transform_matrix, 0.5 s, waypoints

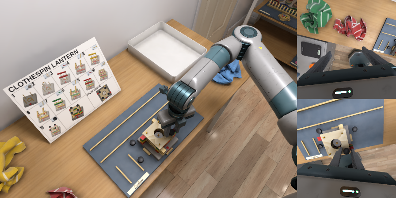R 471 -282 117, -1 0 -100, -69 -72 0, 36. L 677 244 304, 0 0 -100, 0 -100 0, 128. Base. Camera 444 99 898, 18 -52 -83, -93 -37 3
right matrix: 0.719 -0.695 -0.006 0.471 -0.695 -0.719 0.000 -0.282 -0.004 0.004 -1.000 0.117; gripper: 0.036
left matrix: 1.000 0.001 -0.002 0.677 0.001 -1.000 0.001 0.244 -0.002 -0.001 -1.000 0.304; gripper: 0.128
base: 0.000 0.000 0.000

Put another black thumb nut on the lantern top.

right matrix: 0.866 -0.499 -0.005 0.480 -0.499 -0.866 0.000 -0.277 -0.004 0.003 -1.000 0.149
